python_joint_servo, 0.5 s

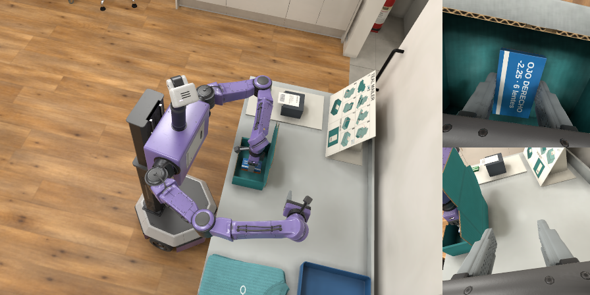R joints 103 29 96 47 0 -105 145, 631 -108 261, -6 86 -51, 100 7 0, 60. L joints 94 42 91 121 -49 -112 126, 394 93 32, 0 0 -100, -16 99 0, 55. Torso joints 664. Base. Camera 485 -834 1630, -14 51 -85, 93 37 7
right.servo_j([1.793, 0.505, 1.677, 0.818, -0.006, -1.827, 2.525])
right.gripper.move(0.060)
left.servo_j([1.648, 0.725, 1.589, 2.115, -0.847, -1.955, 2.194])
left.gripper.move(0.055)
torso.move(0.664)
base.move(0.000, 0.000, 0.000)

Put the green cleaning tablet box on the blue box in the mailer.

right.servo_j([1.793, 0.506, 1.678, 0.820, -0.006, -1.826, 2.525])
left.servo_j([1.714, 0.727, 1.599, 2.107, -0.761, -1.986, 2.204])
left.gripper.move(0.070)
